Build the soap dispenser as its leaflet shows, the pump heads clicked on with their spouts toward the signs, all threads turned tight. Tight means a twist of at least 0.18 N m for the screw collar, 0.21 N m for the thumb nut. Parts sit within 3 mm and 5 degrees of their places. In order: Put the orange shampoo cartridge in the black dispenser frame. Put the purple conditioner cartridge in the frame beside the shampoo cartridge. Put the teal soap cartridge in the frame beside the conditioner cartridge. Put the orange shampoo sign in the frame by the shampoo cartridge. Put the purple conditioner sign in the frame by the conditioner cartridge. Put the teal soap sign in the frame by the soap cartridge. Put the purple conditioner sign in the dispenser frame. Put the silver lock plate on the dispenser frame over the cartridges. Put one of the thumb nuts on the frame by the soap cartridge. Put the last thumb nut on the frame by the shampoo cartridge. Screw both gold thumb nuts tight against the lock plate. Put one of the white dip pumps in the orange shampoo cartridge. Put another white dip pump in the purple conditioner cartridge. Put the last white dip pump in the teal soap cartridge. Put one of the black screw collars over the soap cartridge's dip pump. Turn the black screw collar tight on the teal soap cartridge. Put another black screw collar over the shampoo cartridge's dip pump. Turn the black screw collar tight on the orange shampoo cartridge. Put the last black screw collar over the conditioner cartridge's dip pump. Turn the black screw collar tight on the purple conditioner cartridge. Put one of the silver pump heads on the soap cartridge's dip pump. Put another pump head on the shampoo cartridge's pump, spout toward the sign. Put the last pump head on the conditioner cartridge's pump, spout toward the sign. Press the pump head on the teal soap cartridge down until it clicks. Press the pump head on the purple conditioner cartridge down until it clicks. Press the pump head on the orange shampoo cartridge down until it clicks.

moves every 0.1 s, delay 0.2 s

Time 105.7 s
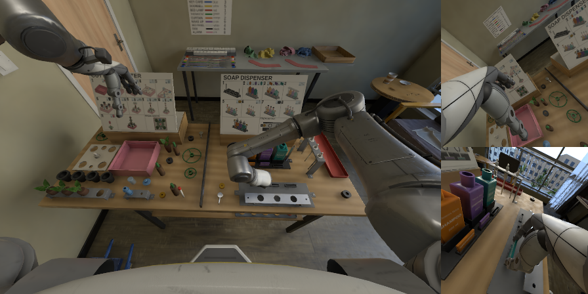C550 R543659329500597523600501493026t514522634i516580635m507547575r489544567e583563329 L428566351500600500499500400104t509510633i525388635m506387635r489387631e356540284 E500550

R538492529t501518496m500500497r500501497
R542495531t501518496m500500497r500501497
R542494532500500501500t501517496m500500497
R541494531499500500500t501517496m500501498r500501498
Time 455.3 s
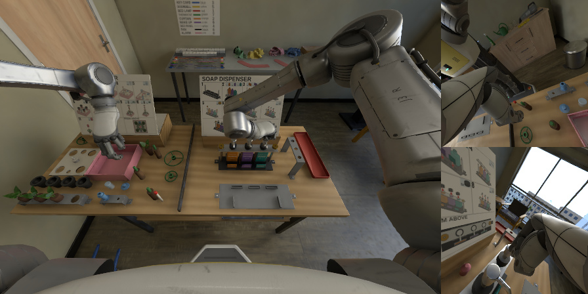C550 R550623364529594520590466527000t522548587i519552634m506547580r489543571e572527332 L408603333500600500480500598041t514478634i526421636m506421635r489457571e368516295 E500550

R505519500
hold
hold
hold
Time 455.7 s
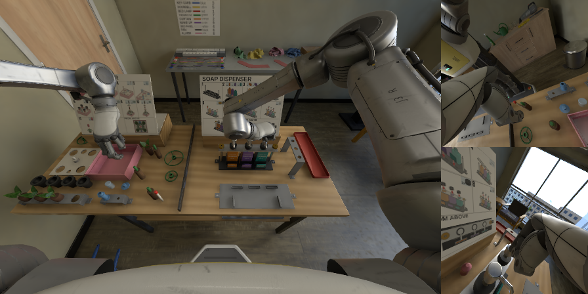C550 R550624364529593520590466526000t522547587i519551634m506547580r489543571e570527333 L408603334500600500480500598041t514478634i526421636m506421635r489457571e369517296 E500550

hold
R504506500
R504495500
R503484500
R501476498
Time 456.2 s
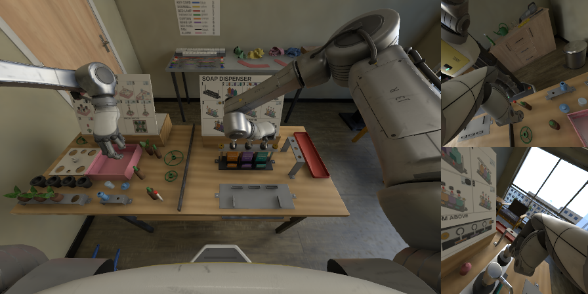C550 R550623364529594519590467527000t522547587i519549634m506547580r489543571e571526332 L408603333500600500480500598041t514478634i526421636m506421635r489457571e369516295 E500550

R500481496
R500492496i500502501
hold
hold
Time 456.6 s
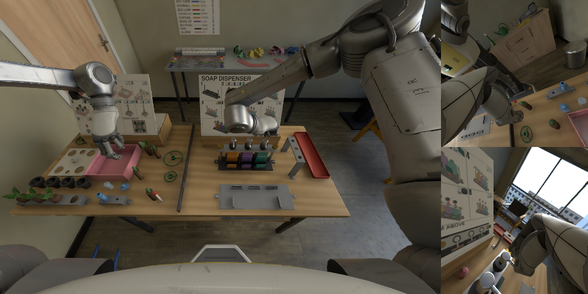C550 R550616363528594519591467527000t522547587i519549634m506547580r489543571e572521330 L407603332500600500480500598041t514478634i526421636m506421635r489457571e368516294 E500550

hold
hold
R502504498
R502509499
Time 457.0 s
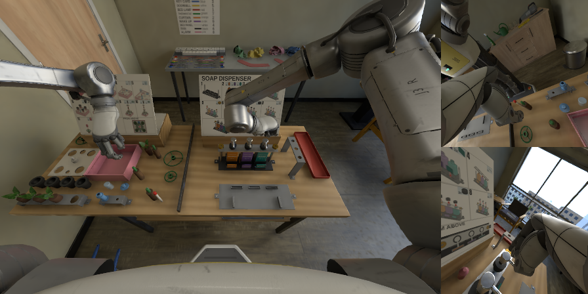C550 R550617363528594519591467527000t522547587i519551634m506547580r489543571e572521329 L407603332500600499480501598041t514478634i526421636m506421635r489457571e368516293 E500550

R503512500
R503512500
R503507499
R502502499
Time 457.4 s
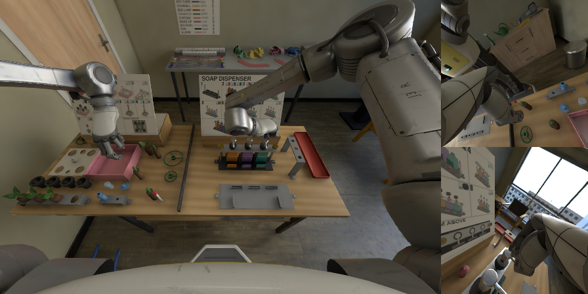C550 R550621363528594519591467527000t522547587i519551634m506547580r489543571e572523330 L407603333500600500480500598041t514478634i526421636m506421635r489457571e368516294 E500550

R501501498
R501502498
R501504499
R501505500
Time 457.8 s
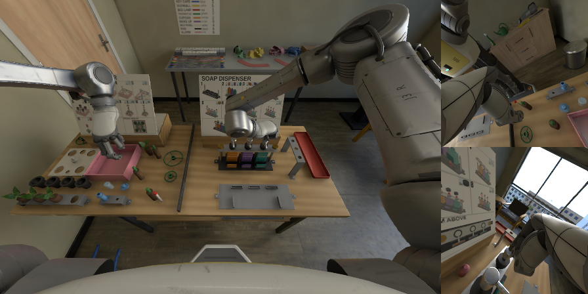C550 R551622363528594519591467527000t522547587i519551634m506547580r489543571e572525331 L407603332500600500480500598041t514478634i526421636m506421635r489457571e368516294 E500550

R501505499
R501507499
R502507499
Ri500499500
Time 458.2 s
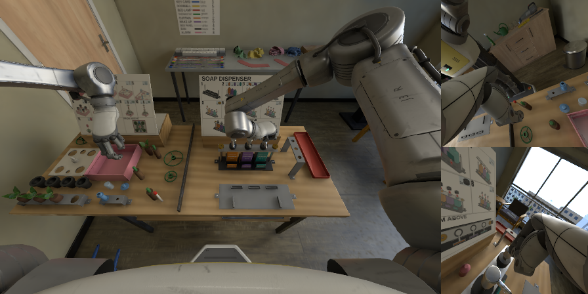C550 R551623363529594519590467527000t522548587i519552635m506547580r489543571e571526332 L407603333500600500480500598041t514478634i526421636m506421635r489457571e368516294 E500550

hold
Ri500498499
hold
hold
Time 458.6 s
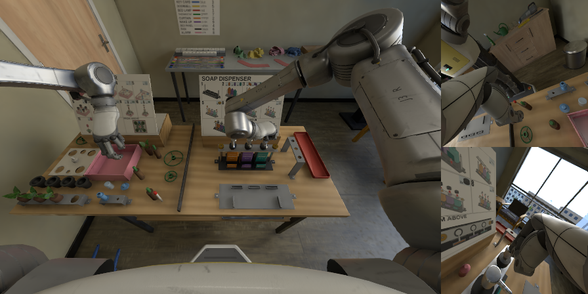C550 R551624364529594519590467527000t522548587i519553635m506547580r489543571e571526332 L408603333500600500480500598041t514478634i526421636m506421635r489457571e368516294 E500550

R501500499i500499500
R501494499
R501484499i499501500
R501477498
R501483497i500501500
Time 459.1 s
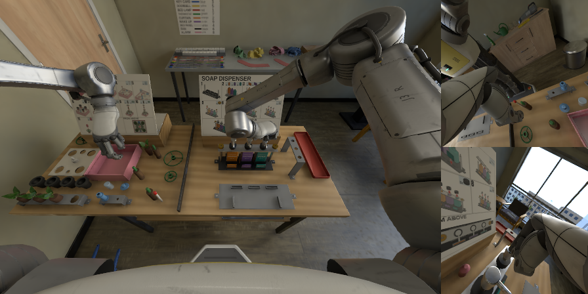C550 R551623363529594519590467527000t522547587i519551634m506547580r489543571e572525331 L407603333500600500480501598041t514478634i526421636m506421635r489457571e368516294 E500550

hold
Ri500502501
hold
hold
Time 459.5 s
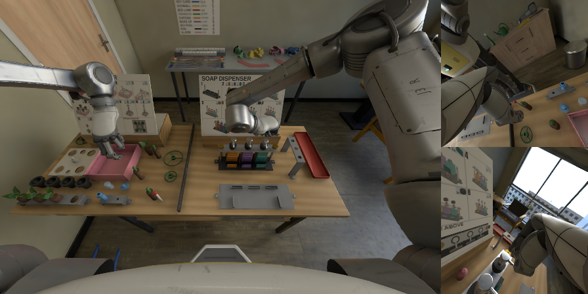C550 R551616363528594519591467527000t522547587i519549634m506547580r489543571e573521330 L407603333500600500480500598041t514478634i526421636m506421635r489457571e368516294 E500550

hold
R491499499
R481500499
R470501499
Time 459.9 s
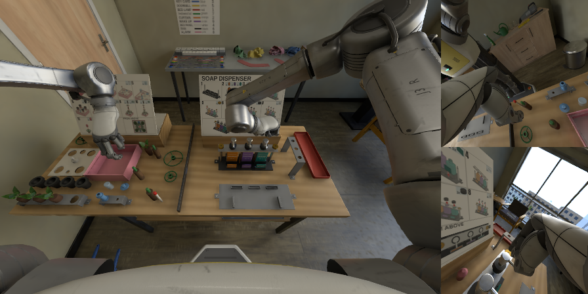C550 R551617363528594519591467527000t522547587i519551634m506547580r489543571e573521329 L407603332500600500480501598041t514478634i526421636m506421635r489457571e368516293 E500550

R465502499
R467503498e466505503
R474505498e467501501
R485507499e477502500
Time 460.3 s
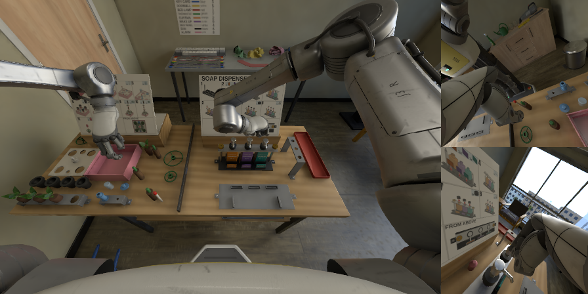C550 R539617363529594519591467527000t522547587i519551634m506547580r489543571e563523331 L407603333500600500480500598041t514478634i526421636m506421635r489457571e368516294 E500550

R495509499e489507501
R500507499
hold
R502501499
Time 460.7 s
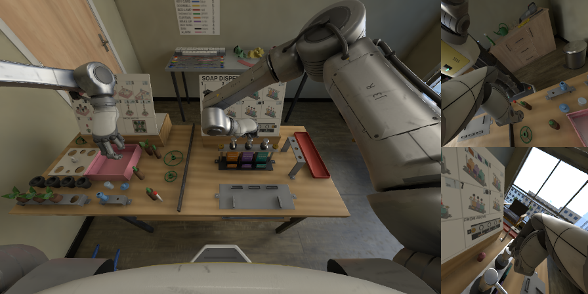C550 R531620363529594519591467527000t522547587i519551634m506547580r489543571e554524332 L408603333500600500480500598041t514478634i526421636m506421635r489457571e368516294 E500550

R501502498
R501504498
R501504499
R502507499
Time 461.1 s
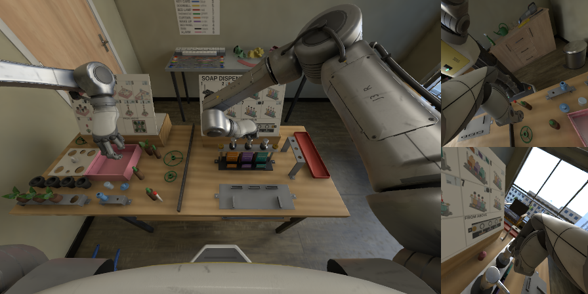C550 R531622363528594519591467527000t522547587i519551634m506547580r489543571e553525332 L408603333500600500480500598041t514478634i526421636m506421635r489457571e368516294 E500550

R502510499
R502514499i499500500
R502517500
R502516500
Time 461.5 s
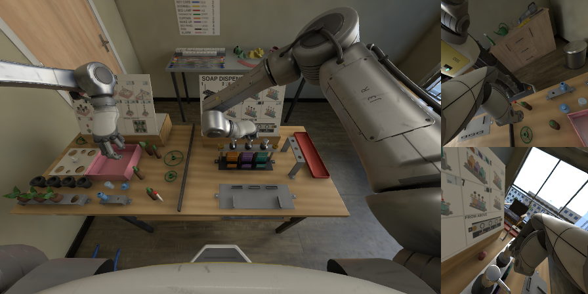C550 R531622364529594519590467527000t522548587i519552635m506547580r489543571e553526333 L408603333500600500480500598041t514478634i526421636m506421635r489457571e368516295 E500550

R503518499
R504519499
Ri500498499
hold
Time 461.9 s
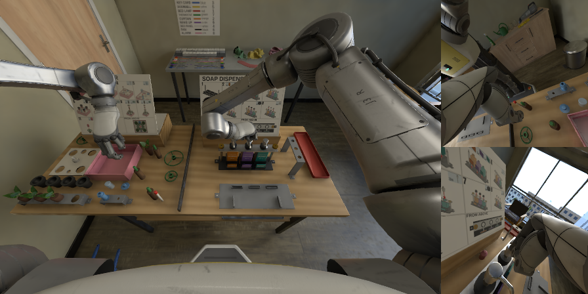C550 R531624364529593520590466526000t522548587i518554635m506547580r489543571e552528334 L408603333500600500480500598041t514478634i526421636m506421635r489457571e369516296 E500550

Ri500496499
R505519500i500497499
Ri500496499
R504517500i500496499
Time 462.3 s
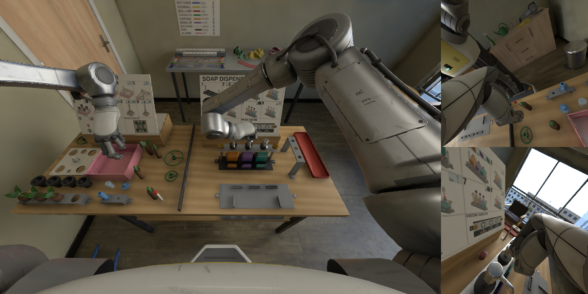C550 R531624365530593520590465526000t522548587i518554635m506547580r489543571e552528334 L408603334500600500480500598041t514478634i526421636m506421635r489457571e369517296 E500550

R504508500i501495498
R505497500
R504485499i500497499
R501477497i500497499
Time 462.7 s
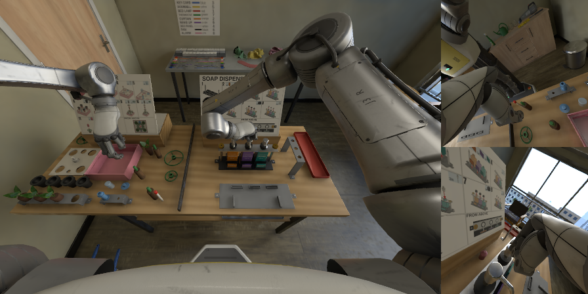C550 R531624364530593520590466527000t522548587i518552635m506547580r489543571e553527334 L408603334500600500480500598041t514478634i526421636m506421635r489457571e369516296 E500550

R500481496i499503501
Ri500502501
hold
Ri500502501
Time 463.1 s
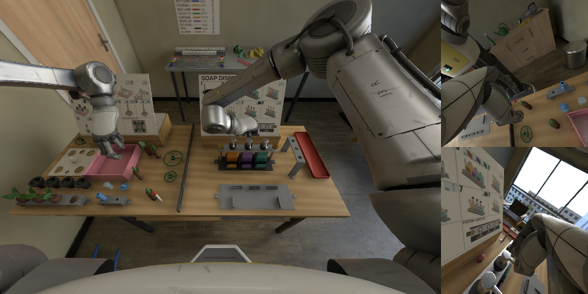C550 R531617363528594519591467527000t522547587i519548633m506547580r489543571e554522331 L407603332500600500480500598041t514478634i526421636m506421635r489457571e368516293 E500550

hold
hold
R492499498
R482499499
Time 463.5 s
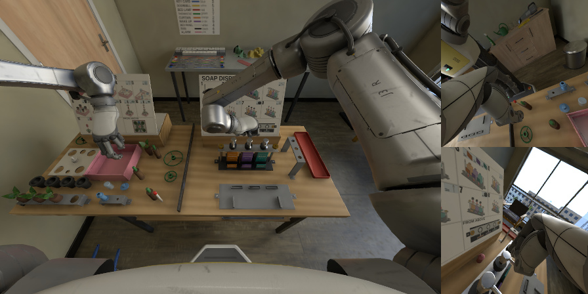C550 R531617363528594519591467527000t522547587i519551634m506547580r489543571e555522331 L408603333500600500480501598041t514478634i526421636m506421635r489457571e368516294 E500550

R471500499
R466501499e466507498
R469503500e463502495
R476504499
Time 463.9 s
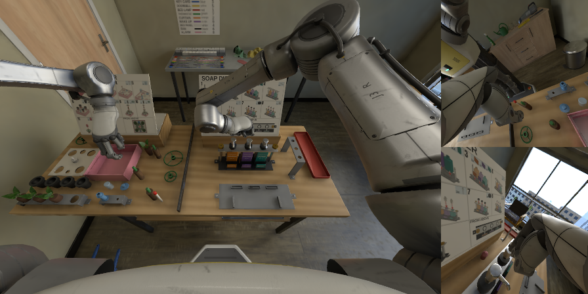C550 R524617363528594519591467527000t522547587i519551634m506547580r489543571e548523331 L407603333500600500480500598041t514478634i526421636m506421635r489457571e368516294 E500550

R487507498
R496509499
R501506500
R501503499
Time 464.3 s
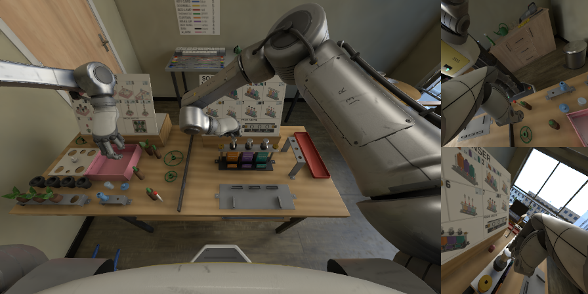C550 R513619363529594519590467527000t522547587i519550634m506547580r489543571e537525330 L408603333500600500480500598041t514478634i526421636m506421635r489457571e369516294 E500550

R501502498
R501502498
R501503499
R501504499
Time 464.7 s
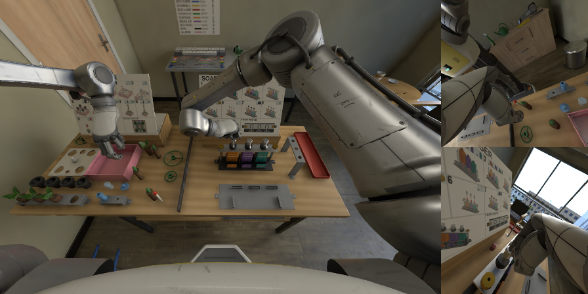C550 R513621363528594519591467527000t522547587i519550634m506547580r489543571e536527330 L408603333500600500480500598041t514478634i526421636m506421635r489457571e368516294 E500550

R501507499i499501500
R502511499
R502514499i499502501
R502516499i500501500
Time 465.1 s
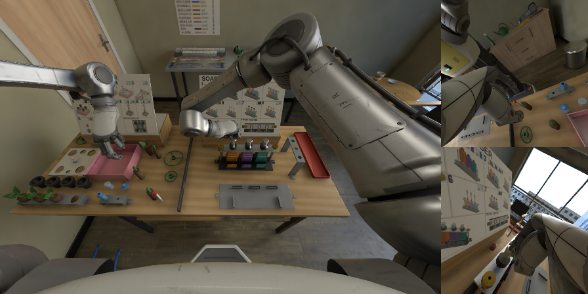C550 R513622364529594519591467527000t522547587i519551634m506547580r489543571e536528331 L408603333500600500480500598041t514478634i526421636m506421635r489457571e368516294 E500550

R502515499i499503501
R503518499i499500500
R504519499i500499500
hold
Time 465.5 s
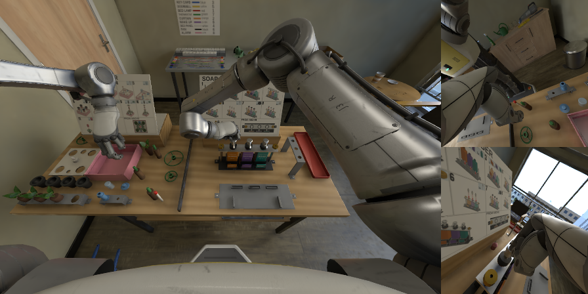C550 R512624364529593520590466526000t522547587i518553635m506547580r489543571e535529331 L408603333500600500480500598041t514478634i526421636m506421635r489457571e369516295 E500550

hold
hold
Ri500498499
hold
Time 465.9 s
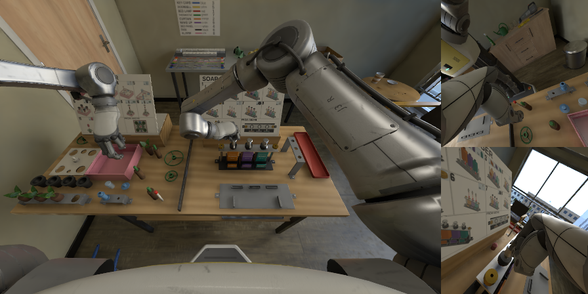C550 R513624365530593520590466526000t522548587i518553635m506547580r489543571e535530332 L408603334500600500480500598041t514478634i526421636m506421635r489457571e369517296 E500550

R504517500i500498499
R504508500i500499500
R504497499i500497499
R503486499i500499500
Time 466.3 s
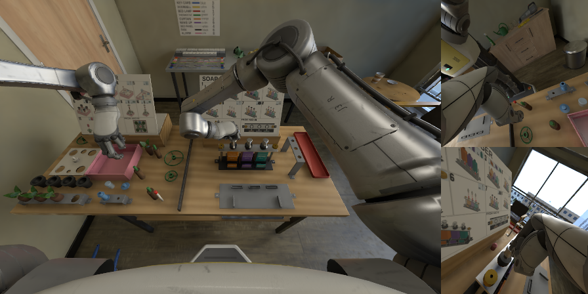C550 R513624365530593520590466526000t522548587i518553635m506547580r489543571e535530332 L408603334500600500480500598041t514478634i526421636m506421635r489457571e369516296 E500550

R502477499i500498499
R501482496i500499500
R501492496i500501500
Ri500501501
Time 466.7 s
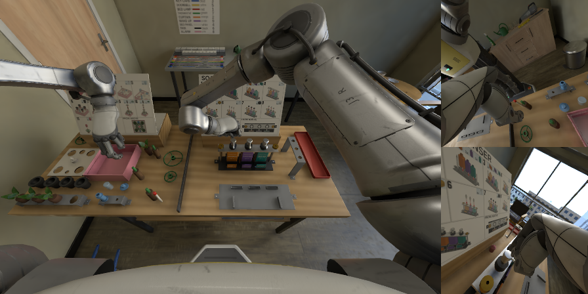C550 R513618363528594519590467527000t522548587i519551634m506547580r489543571e537524329 L408603332500600499480501598041t514478634i526421636m506421635r489457571e368516293 E500550

hold
Ri500499500
Ri499500500
R502491498i499500500
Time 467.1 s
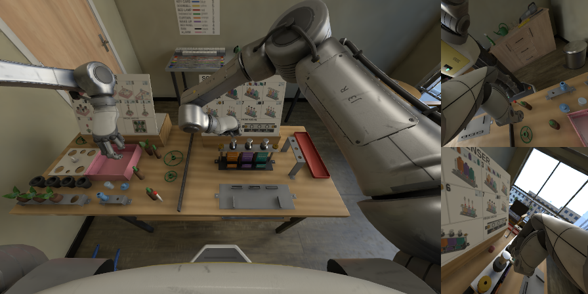C550 R513617363528594519591467527000t522548587i519552634m506547580r489543571e538523330 L408603333500600500480500598041t514478634i526421636m506421635r489457571e368516294 E500550

R503476497i500501500
R513468494i500501500
R529470490
R543477486
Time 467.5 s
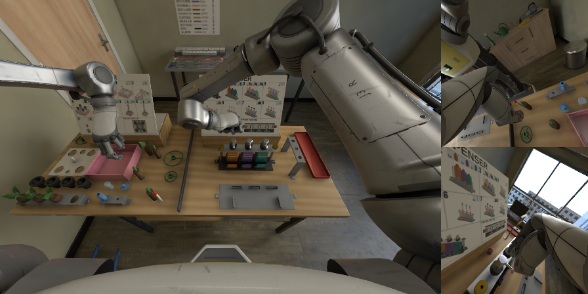C550 R514611363528594519591467527000t522547587i519550634m506547580r489543571e539520329 L408603332500600500480500598041t514478634i526421636m506421635r489457571e368516294 E500550

R550487484i500502501
R552493483
R552495482
R552495481
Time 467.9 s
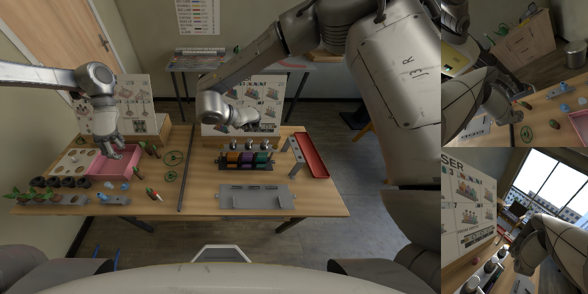C550 R531602357528594519591468527000t522547587i519550634m506547580r489543571e554509327 L408603333500600500480500598041t514478634i526421636m506421635r489457571e368516294 E500550

R553495481
R553494482e540487487
R553495482
R551495482
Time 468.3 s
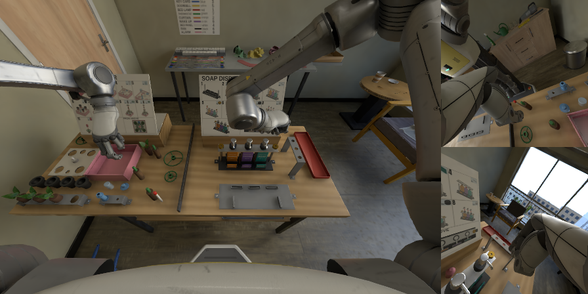C550 R554600350528594519591468527000t522547587i519551634m506547580r489543571e572503323 L407603333500600500480501598041t514478634i526421636m506421635r489457571e368516294 E500550

R548495483
R539496487
R528497490
R517498493
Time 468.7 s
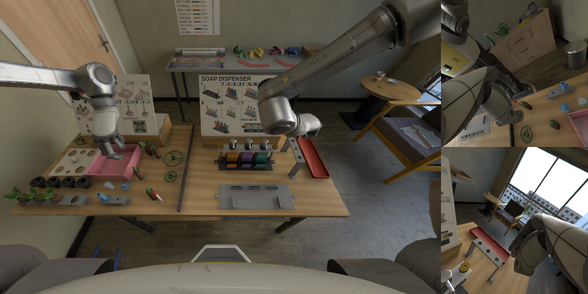C550 R574598343528594519591468527000t522548587i519551634m506547580r489543571e590498315 L407603333500600500480500598041t514478634i526421636m506421635r489457571e368516294 E500550

R507499497
hold
hold
hold
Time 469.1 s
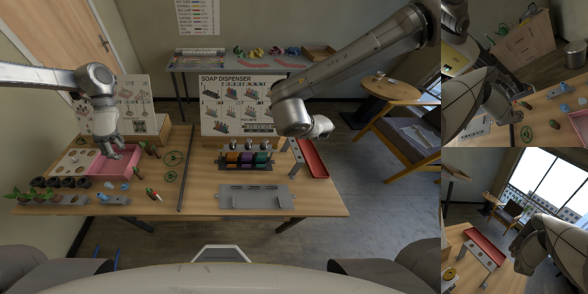C550 R580598341528594519591468527000t522548587i519551634m506547580r489543571e597497311 L407603333500600500480500598041t514478634i526421636m506421635r489457571e368516294 E500550

Rt500501502i499504501
Rt498499519i499519504m500501512
Rt493481541i501540505m499512535
Rt489457544i504551501m499544550
Rt489446528i506540499m501558541
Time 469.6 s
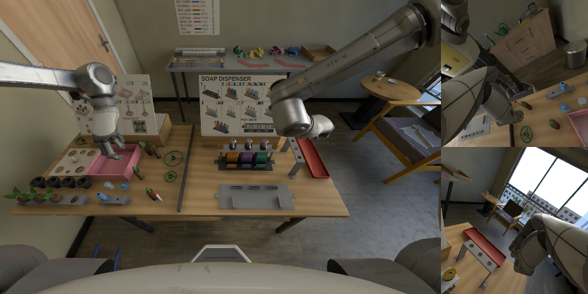C550 R580598341528594519591467527000t522548591i518555635m506547583r489543571e597497311 L407603333500600500480500598041t514478634i526421636m506421635r489457571e368516294 E500550

Rt493462509i506528496m502549521
Rt497480499m501530504
Rt499492498
Rm500506499
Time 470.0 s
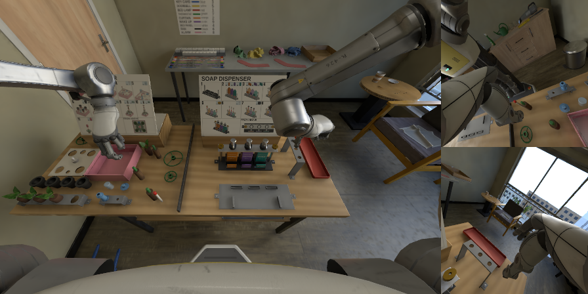C550 R580598341528594519591467527089t510498635i524604637m506600636r489543571e597497311 L407603333500600500480500598041t514478634i526421636m506421635r489457571e368516294 E500550

R497500502499500501500t500502500i500495500m500495499
R490503508498500503500t501507501i500491501m500490500
R481507517496500506500t502510501i500489501m500488500
R471511526494500510500t502511500i500490500m500489500
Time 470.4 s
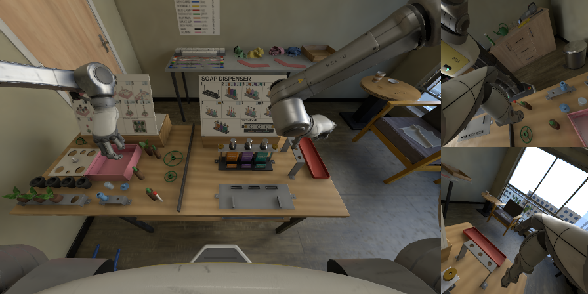C550 R579598341528594518591468527104t509491633i525611635m507611635r489543571e597497311 L407603333500600500480500598041t514478634i526421636m506421635r489457571e368516294 E500550

R463513532493500512500t502509500i500489500m500489500e487512513
R459514535492499513500t502509500i500490500m500489500
R461516533493499513500t502509500i500490500m500489500
R468521528494500512500t502510500i500489500m500489500
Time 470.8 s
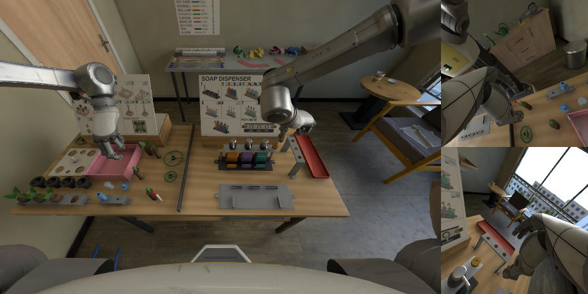C550 R567603352516598510594481529077t511504634i525596635m506597635r489543571e593501316 L407603333500600500480500598041t514478634i526421636m506421635r489457571e368516294 E500550

R478523519496500508500t502510500i500495500m500495500
R491521508t501508500i500496500m500495500
R499515501500499502500t500503500i500497500
R501507498t500503500
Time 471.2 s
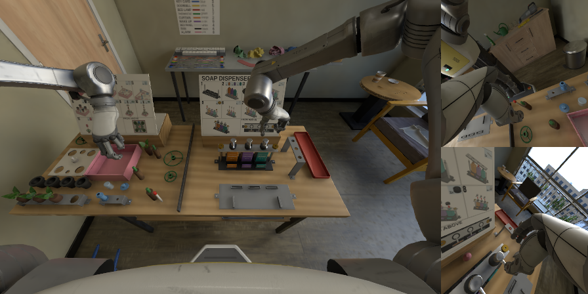C550 R552611363502600500595499530053t513515634i525584636m506584635r489543571e587510322 L407603333500600500480500598041t514478634i526421636m506421635r489457571e368516293 E500550

R501500498501500501500t500506499i500495499m500496499r500500499
Rt500501500i500499500m501500500r501500500
hold
R501504499t500501500i500498500m500498500r500500501
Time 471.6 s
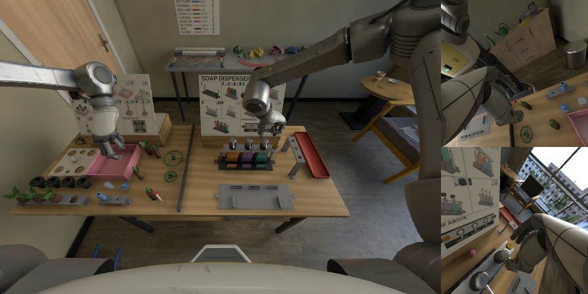C550 R551615364500600500595500530045t514520634i525581635m506581635r489543571e587513323 L407603332500600500480500598041t514478634i526421636m506421635r489457571e368516294 E500550

R501510499t501504500i500495500m500495500
R501515499i500495500
R501517499t501504500i500495500m500495500
R501516499t501504500i500495500m500495500
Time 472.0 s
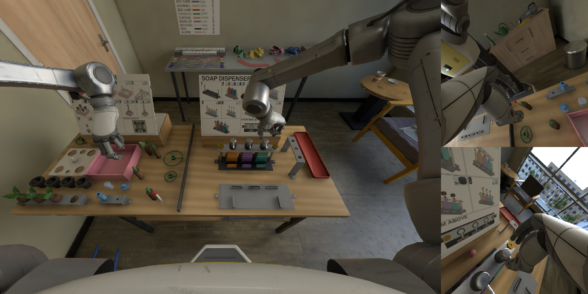C550 R551617364500600500595500530040t514522634i525578635m507578635r489543572e587514324 L407603333500600500480500598041t514478634i526421636m506421635r489457571e368516294 E500550

R501515498i500495500m500495500
R501511498t501503500i500495500m500495500
Rt501503500i500495500m500495500
Rt501503500i500495500m500495500
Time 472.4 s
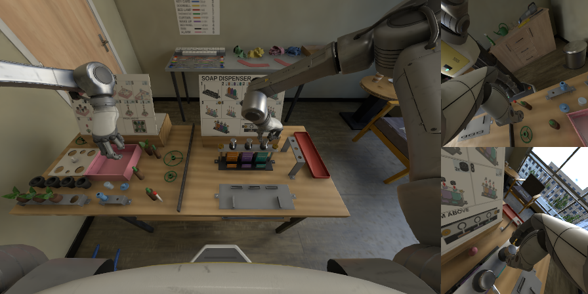C550 R551625364500600500595500530029t515527634i525572635m507572635r489543572e585519326 L407603332500600500480500598041t514478634i526421636m506421635r489457571e368516293 E500550

R501499499t501504500i500495500m500501500
Ri500499500m500501500
Rt500501500i500498499m500498499
Rt501509498i499494498m499493498r500500498
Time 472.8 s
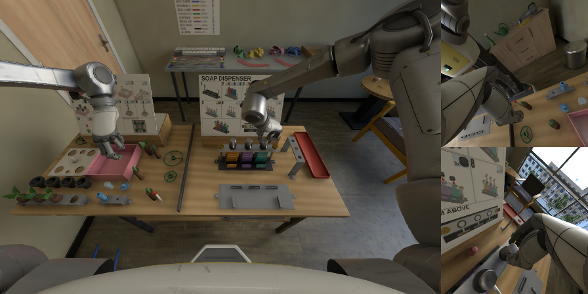C550 R551626364500600500595500530022t515530634i526567636m507569635r489543572e585520326 L407603332500600500480500598041t514478634i526421636m506421635r489457571e368516294 E500550

Rt502519494i498488496m499488496r500500497
Rt502526491i498485495m499486495r500500497
Rt502525491m500488495r500500497
Rt502525491m500487495r500500497
Rt502525491r500500497
